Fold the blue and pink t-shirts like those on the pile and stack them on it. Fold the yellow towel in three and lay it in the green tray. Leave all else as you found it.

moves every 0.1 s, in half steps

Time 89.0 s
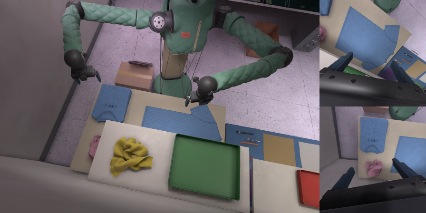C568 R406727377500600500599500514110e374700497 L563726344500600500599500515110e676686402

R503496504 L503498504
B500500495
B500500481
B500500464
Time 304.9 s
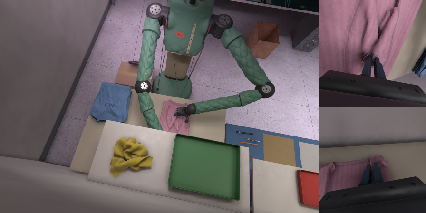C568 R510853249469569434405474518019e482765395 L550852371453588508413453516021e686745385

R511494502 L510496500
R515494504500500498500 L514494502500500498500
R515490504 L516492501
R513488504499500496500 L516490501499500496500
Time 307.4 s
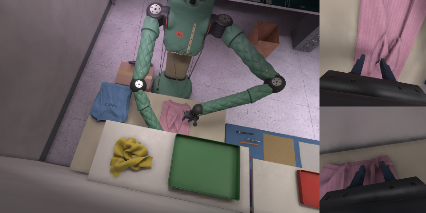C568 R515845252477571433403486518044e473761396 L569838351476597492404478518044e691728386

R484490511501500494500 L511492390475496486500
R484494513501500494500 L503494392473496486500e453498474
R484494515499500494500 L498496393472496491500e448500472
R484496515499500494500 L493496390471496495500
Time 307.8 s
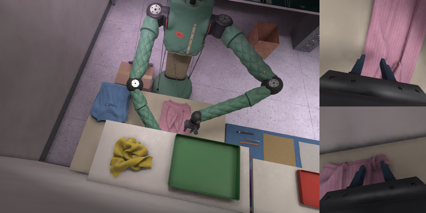C568 R512845253480572433402490518044e467760397 L570837328485595474402490518044e684725382

R486496515499500494500 L490502394473498497500
R488498514 L489506392473498497500
R484498515499500496500 L487508393471498497500e441526474
R486498515499500494500 L485510393471498497500
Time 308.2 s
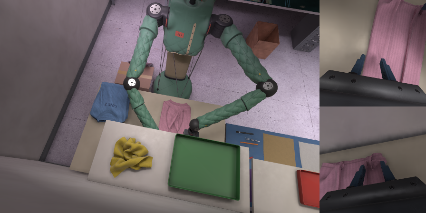C568 R509845256483572433402493518044e462760399 L569839305488589457402495518044e676728378

R484496513499500494500 L481508394471500497500
R484498511499500494500 L481510394473500499500
R486498511 L482510396478500500500
R486500511500500498500 L480510398484500501500
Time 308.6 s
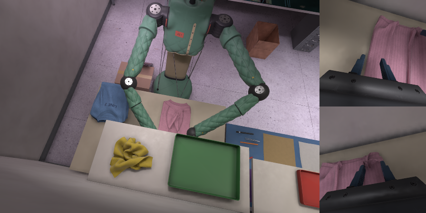C568 R506845257485572432402497518044e457760400 L565841283489581442402500518044e666734375

R486500511500500498500 L480512396486500502500e417540478
R485502509499500496500 L478512398486500502500
R487502508 L479512400488500502500
R487500508500500498500 L479512404488500502500
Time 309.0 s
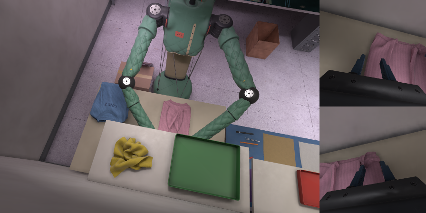C568 R503846259487572432402499518044e454761402 L561844261489576436402500518044e652740371

R489500508500500498500 L482512422490500502500
R491500506 L486508446492500501500
R495498505 L493502473
hold
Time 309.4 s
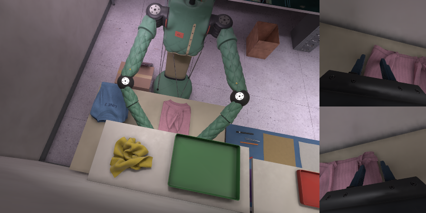C568 R502847259487572432402500518044e452762403 L559847248488572432402500518044e642746370

L501496504498500500500
hold
hold
R500500498500500498497 L498500498
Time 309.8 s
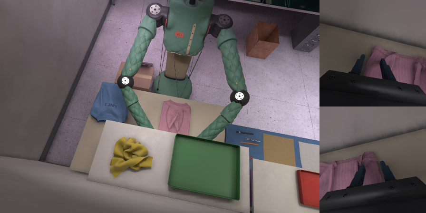C568 R502847259487572432402500518044e452762403 L559846248488572432402500518044e642746370

R498502490 L495504493500500502500
R497506484500500498500 L492506487
R497508480 L489510486500500502500
R496510478499500496500 L489510484500500502500
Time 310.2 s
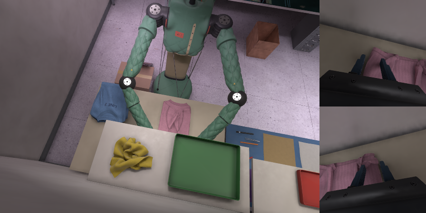C568 R501849256488572432402501518041e456763402 L557848245487572432402499518044e638748369

R496512478 L493512483500500502500
R495514481 L493512485500500502500
R497516484498500498500 L494516487501500504500
R496516487497500496500 L496518489
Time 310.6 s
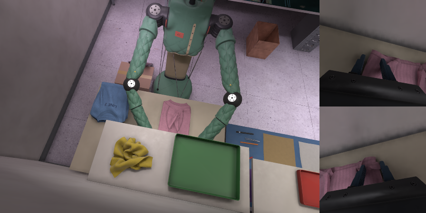C568 R501852251490572432402503518041e462766400 L556852240485572432402497518044e632753370

R496518489499500496500 L496518489500500502500
R499512492 L497514492500500502500
R497508496 L500510498
hold
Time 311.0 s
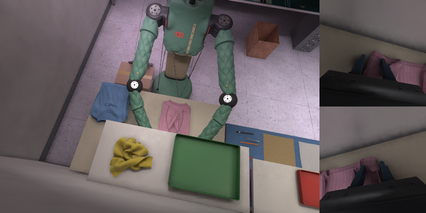C568 R500855248491572431402505518041e467769399 L555856237484572433402495518044e627757370

R499504504500500500500
hold
hold
hold
R499504506500500502460 L499500506500500500460
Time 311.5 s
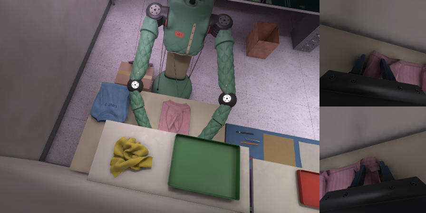C568 R500855248492572431402506518042e468769399 L555856237484572433402495518044e627758370

L499500506500500500460
L499498506500500500460
L503500506500500498471
hold
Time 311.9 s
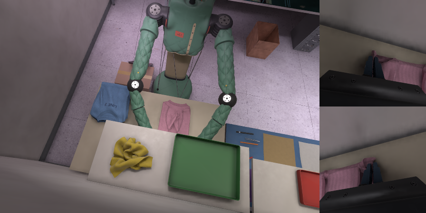C568 R500855247492571430402506518006e468769399 L555856237483572432402494518004e626758370

R499506506502500500500
hold
hold
hold
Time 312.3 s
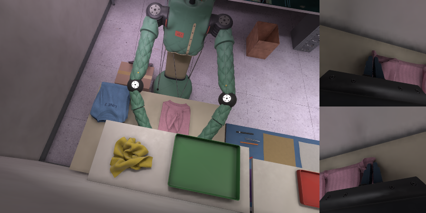C568 R500855247492572431402506518006e468769399 L555856237483572432402494518004e626758370

R500490510503500504500 L502486510
R500474512503500506500 L504470513499500494500
R501452520501500508500 L508448521499498492500e503472491
R504436534501500508500e477466496 L508434533499500492500e515456493
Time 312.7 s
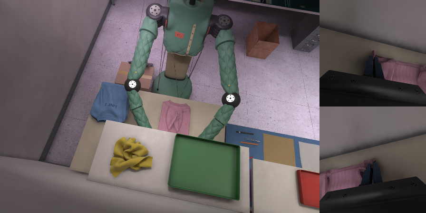C568 R500850249489572431402502518005e464766400 L556850239486572432402498518004e630753369

R503438552503500506500 L511436551501500494500
R509450565504500501500 L512452567503500495500
R511470575506500499500 L513470575506500497500
R513478573506500499500 L513480575506500499500
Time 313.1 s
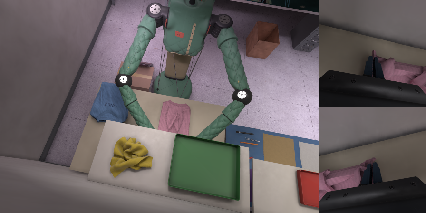C568 R502841262488573433402500518005e449758403 L558841252488573433402500518004e643741369

R513484573506500499500 L513486575506500499500
R513484575506500499500e470494513 L513484575506500499500e531484503
R511482577506500499500e470492513 L513482577508500499500
R511478577508500499500e472492513 L513478577508500499500
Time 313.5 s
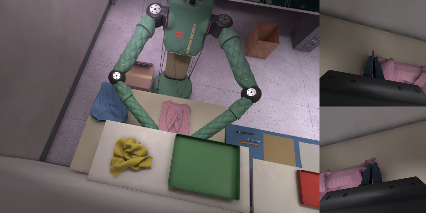C568 R505838277489576436402500518005e438754407 L561838267488576436402500518004e655735371

R513478577508500499500e477494510 L513480577508500499500
R513480575508500499500e479492510 L513482575508500499500
R513482575508500499500 L515482575508500497500
R511482575510500498500 L513482577510500496500
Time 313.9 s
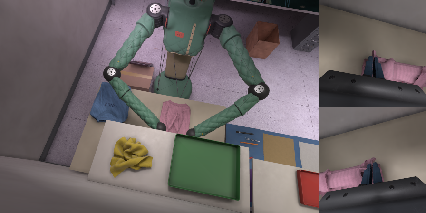C568 R508834292489579440402500518005e430751412 L564834282489579440402500518004e665730374

R511480577510502498500 L513480577510500498500
R513478575508500499500 L513478575508500499500
R513476573508500499500e482490511 L513478575508500499500
R513474573508500499500 L513474573508500499500
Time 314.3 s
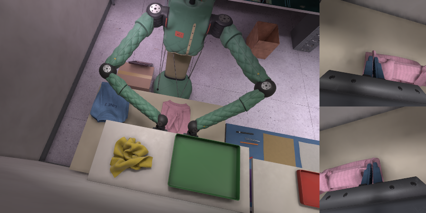C568 R511830307490582444402501518005e423748416 L567830297490582444402500518004e673726377

R513470573 L512470571506500499500
R510470571506500499500 L512470571506500497500e516482507
R510470571506500499500 L510470571506500497500e518480509
R511470573508500501500e487488508 L513470573506500499500e516482509
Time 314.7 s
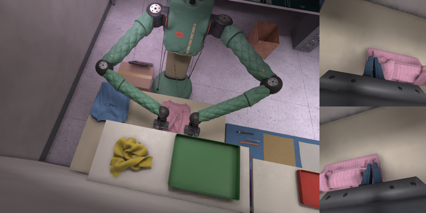C568 R513824322491584447402501518005e417745420 L569824311490584447402500518004e680721380

R513478573508500501500e491488506 L513478573508500499500
R513480575506500499500e491492508 L513478573508500499500
R511492575506500499500e490504510 L513490575
R513496575506500499500e490508510 L513496577504500499500
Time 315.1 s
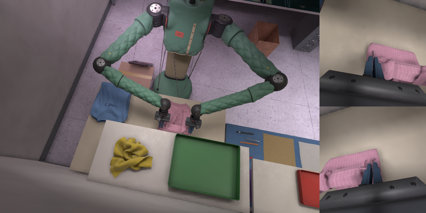C568 R516821337491587451402500518005e413743423 L572821327491586450402500518004e686718384

R513502577e493508507 L511502577504500499500
R513506577504502499500 L513506577506500497500
R513508575504502499500 L513510575
R513510575504500499500 L513510575504500499500
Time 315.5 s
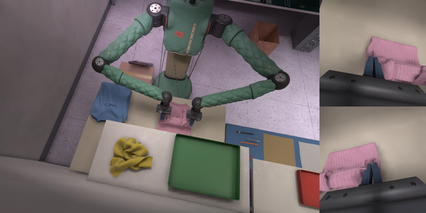C568 R519823352492588453402500518005e411744425 L575823342491588453402500518004e691719387

R511512575504500499500e497516507 L513512575504498499500
R513514575504500499500e497510505 L511514575504500499500
R511518575504500499500 L511518575504500499500
R511520573 L513520573
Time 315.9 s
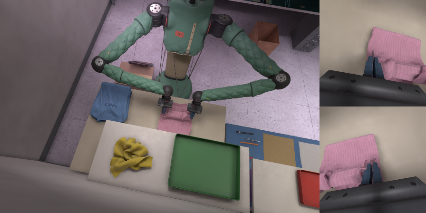C568 R521826367492589455402501518005e409747427 L578826357491589455402500518004e695722389

R512528571 L512526569502500498500
R512532567502500502500 L510532567
R511540565e506530501 L509538565502500500500
R511542561502500500500e507532503 L511544563502500500500
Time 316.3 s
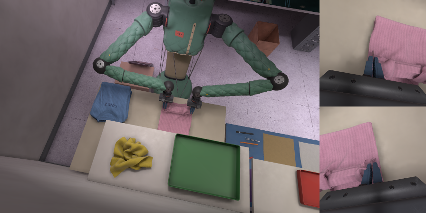C568 R524834381492589456402500518005e409753429 L580834370492589456402500518004e697728390

R510544559502500500500e505532503 L510544559502500500500
R508546559 L510546557e491532495
R508550556502500500500 L510548555e489536496
R507552554 L509550553
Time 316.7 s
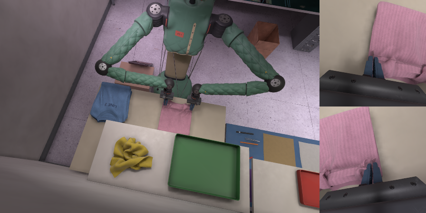C568 R526844392492590457402500518005e410761430 L582844382492590456402500518004e697735390

R505542542 L505542542
R505530530 L503530530
R503516516 L501518518
R499506508
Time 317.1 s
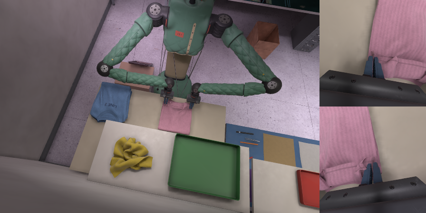C568 R527850397492590457402500518005e411767431 L583850387492590457402500518004e696741390

hold
R498498502
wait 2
R498498500
R496498501 L500498502
hold
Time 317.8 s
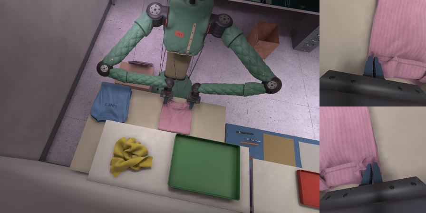C568 R527850397492590457402500518005e411767432 L583850387492590457402500518004e696741390

hold
hold
R497482496500498502500 L497480496502502498500
R496462489503494504500e498468490 L496460489501506496500
R494438479503490504500e497444484 L494436479501510494500
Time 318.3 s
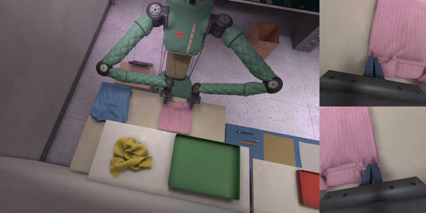C568 R526847396492590458401499516005e410764431 L583846385492590457402501520004e696738390

R493424473505488505500 L495424472503512493500
R492416467505488505500 L494416467503512493500
R491414463505486505500 L492414465503514491500
R491418461505484507500e494432489 L491418463503516491500
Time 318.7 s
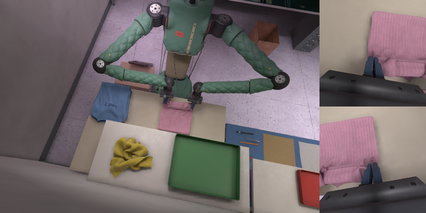C568 R525831389493591460400495507005e408751429 L582831379493591460404505529004e698724390

R491416459503482508500e498426488 L490416457501518492500
R492418457504480510500e496432490 L492418455500520490500
R492420455503480508500e499438494 L490420455500520490500
R490422453503480508500e497440496 L490422453501520492500
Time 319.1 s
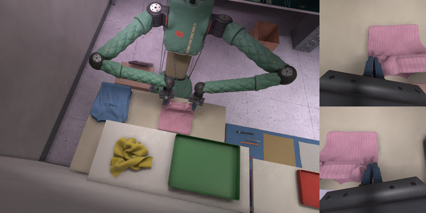C568 R524815379493592462401490493005e407736427 L580815369493592461410511541004e697710392

R487422451503480508500e501442496 L489422451501520492500e495468505
R489426449504480510500e503448495 L489424451500520490500e488444502
R491426449504480510500e505450495 L491426449500520490500e482436501
R489424449502480510500e507452495 L491422447498520490500e478440502
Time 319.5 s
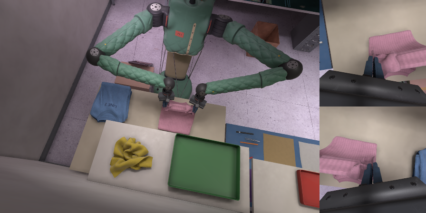C568 R522799368493593463404484479005e408724427 L578799358493593463417516554004e696698394

R487424449499480508500e506454497 L489424449496520490500e486456502
R489422447500478510500 L489422447494522491500e486458502
R488424445500478510500 L488424445494522491500e484464501
R488428441498476511500 L488428441494524491500e479470498
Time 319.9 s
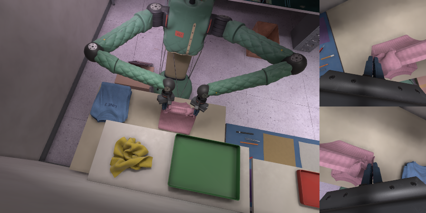C568 R520784357493592462409478465005e409714426 L576784347493592461427522565004e695689395

R485436436498476511500 L487434437494524491500e477474494
R484450434496474513500 L486450433492526489500e474482488
R484462430495472515500 L486462429490530488500e469488483
R484476430491470518500 L488476429487532486500e468496481
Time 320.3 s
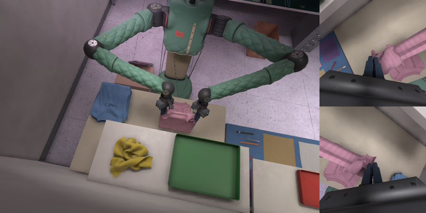C568 R517774343492591459419470449005e411707425 L573774333492591458443530576004e691683395

R484488432489470518500 L488488431485530486500e468502479
R484516434489474516500 L488514433484526489500e463516472
R485540438488480514500 L489538439484520491500
R488548453492486512500 L492548453486514492500
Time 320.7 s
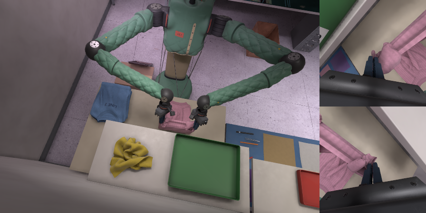C568 R515776329491587451433458438005e414708423 L570776319491587451460541582004e686684391

R491542469493490507500 L494542468491508495500
R494524487 L498524488493504497500
L502506500
hold
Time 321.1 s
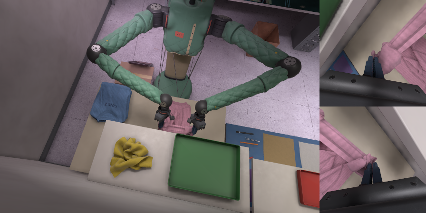C568 R514782324491585448437455436005e415711422 L569782314490585448464546581004e684687389

hold
hold
R496502503500500502500
hold
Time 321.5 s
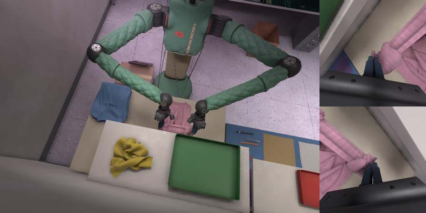C568 R514782324491585448437455436005e415711422 L569782314490585448464546581004e684688389

hold
hold
hold
hold
